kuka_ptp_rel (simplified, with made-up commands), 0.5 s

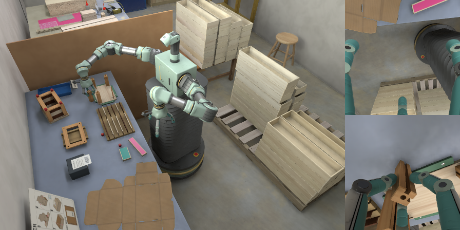R joints 99 54 -112 74 -108 92 -35, 549 -439 81, 0 0 -100, -90 -43 0, 26, tips 0 -18 147, 19 11 148, -20 11 148. L joints 128 65 -99 111 -117 137 -79, 382 354 320, 0 0 -100, 24 -97 0, 142, tips 0 82 147, 71 -41 147, -71 -41 147. Torso joints 307. Base. Camera 911 1228 1444, -40 -57 -72, -82 58 0

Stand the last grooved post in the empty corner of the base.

R: PTP_REL {A1 1.89, A2 0.07, A3 -0.35, A4 0.25, A5 -0.14, A6 1.89, A7 -1.02}
R: GRIP(11.4)
